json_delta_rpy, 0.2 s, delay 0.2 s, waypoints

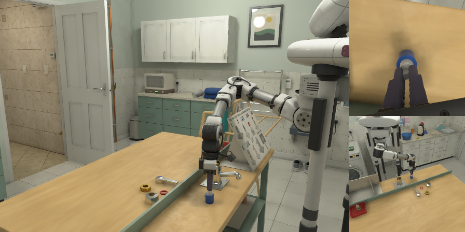R 424 358 891, -1 0 -100, -73 68 0, 8. Base. Camera -361 1059 1407, 81 -55 -21, -56 -83 0

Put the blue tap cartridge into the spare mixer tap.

{"arm": {"position": {"x": 0.0, "y": 0.7, "z": 25.3}, "rotation": {"roll": -0.1, "pitch": 0.0, "yaw": 0.5}, "grip": 0.00}, "base": {"forward": 0.1, "left": -0.2, "turn_left": 0.0}}
